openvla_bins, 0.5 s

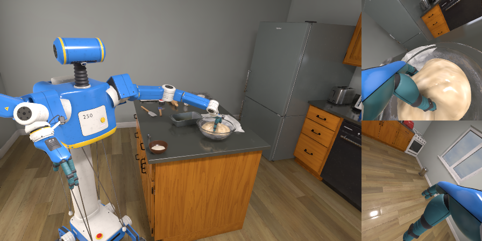R -384 182 699, -6 91 42, 81 29 -51, 96, tips 15 -12 123, 21 106 124, 4 106 125. L 270 54 1586, -6 91 41, -51 33 -79, 67, tips 15 -6 126, 20 -84 126, 5 -92 126. Base. Camera 780, 6 -91 -42

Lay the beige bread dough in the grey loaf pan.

128 128 128 128 128 128 255 128 128 128 128 128 128 128 128 128 130 53 96 128 126 127 121 128 126 126 128 130 127 128 131 127 128 128 128
